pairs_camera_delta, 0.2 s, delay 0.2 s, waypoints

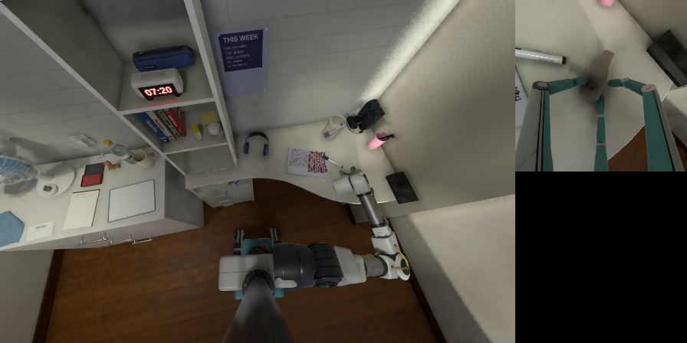R 565 51 1040, 57 -5 82, 53 79 -32, 42, tips 0 -37 200, 19 11 200, -19 11 200. Base. Camera 1015, 0 -38 -93

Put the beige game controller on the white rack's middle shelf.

position x=+2 y=+2 z=+2 rotation rx=-0.5 ry=+0.1 rz=+0.1 grip=-31 thumb thumb_x=+0 thumb_y=+14 thumb_z=-2 index index_x=-12 index_y=-7 index_z=-4 middle middle_x=+12 middle_y=-7 middle_z=-4 | base forward=+0 left=-1 turn_left=+0.0
